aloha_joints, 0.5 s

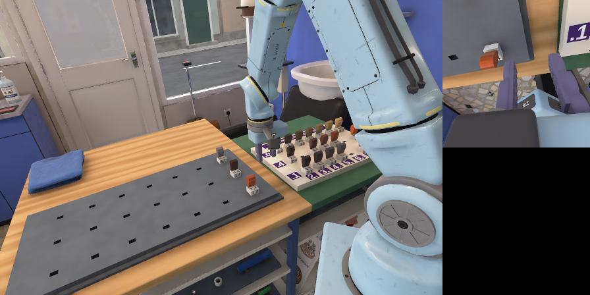R joints 28 25 -12 128 3 32 -16, 367 -237 113, 0 0 -100, -65 -76 0, 34. Torso joints 572. Base. Camera 178 362 495, 41 -78 -48, -91 -41 -10
[0.484, 0.441, -0.212, 2.232, 0.054, 0.558, -0.284, 0.47, 0.572, 0.000, 0.000, 0.000]

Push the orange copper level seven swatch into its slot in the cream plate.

[0.323, 0.452, -0.200, 2.292, 0.097, 0.476, -0.125, 0.47, 0.572, 0.000, 0.000, 0.000]
